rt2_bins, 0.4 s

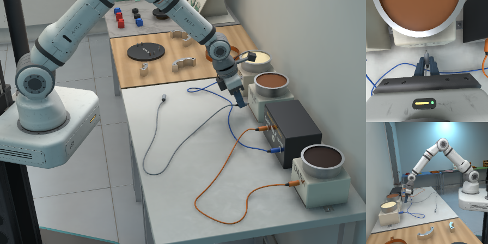R 627 282 54, 30 16 -94, 48 -88 0, 13. Base. Camera 991 -1408 1074, -27 80 -54, 95 30 -3

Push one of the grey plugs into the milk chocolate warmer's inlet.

0 132 129 128 128 128 128 255 128 128 128
